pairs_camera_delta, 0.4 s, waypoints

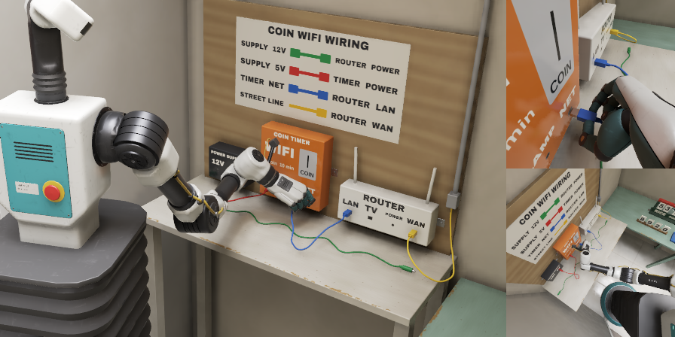R 147 108 1962, 32 59 74, 83 21 -52, 4, tips 18 32 107, 18 59 109, 7 44 65, -10 42 58, -22 41 53. Base. Camera 969, 2 -91 -41

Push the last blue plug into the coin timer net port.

position x=+4 y=-2 z=+6 grip=-4 thumb thumb_x=+0 thumb_y=+2 thumb_z=-2 index index_x=+1 index_y=-7 index_z=-3 middle middle_x=+0 middle_y=+0 middle_z=+0 ring ring_x=+0 ring_y=+0 ring_z=+0 little little_x=+0 little_y=+0 little_z=+0 | base forward=+0 left=+0 turn_left=+0.0
